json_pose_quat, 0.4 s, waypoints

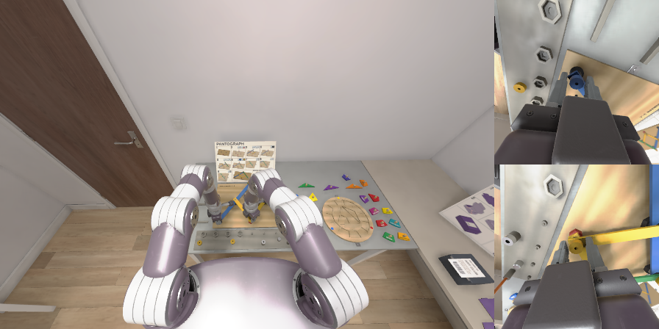R 441 -29 55, 0 0 -100, 80 61 0, 35. L 439 160 44, 1 0 -100, 98 18 1, 35. Base. Camera 23 -1 978, 67 -1 -74, -2 -100 0
{"right": {"position": [0.441, -0.029, 0.055], "rotation": [0.001, 0.444, 0.896, 0.002], "gripper": 0.035}, "left": {"position": [0.439, 0.160, 0.044], "rotation": [0.003, 0.640, 0.768, 0.003], "gripper": 0.035}, "base": [0.000, 0.000, 0.000]}

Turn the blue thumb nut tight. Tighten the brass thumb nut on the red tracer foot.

{"right": {"position": [0.442, -0.030, 0.055], "rotation": [-0.001, 0.695, 0.719, 0.004], "gripper": 0.000}, "left": {"position": [0.439, 0.161, 0.044], "rotation": [0.004, 0.849, 0.529, 0.002], "gripper": 0.000}}
